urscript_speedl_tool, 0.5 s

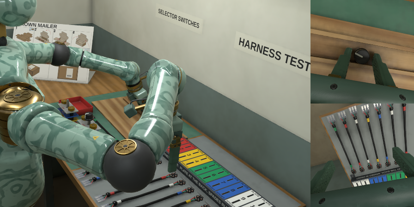R 46 530 854, 0 100 0, -48 0 87, 110. L 2 736 1544, 36 92 18, 46 -1 -89, 40. Base. Camera 764, 3 41 91, 100 -6 0

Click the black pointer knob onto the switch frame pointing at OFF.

speedl(in_tool([0.000, 0.000, 0.000, 0.00, 0.00, 0.00]), a=5) # right
rq_move(0) # right
speedl(in_tool([0.000, -0.001, -0.001, 0.01, -0.01, 0.01]), a=5) # left
rq_move(206) # left
set_base([0.000, 0.000, 0.000])
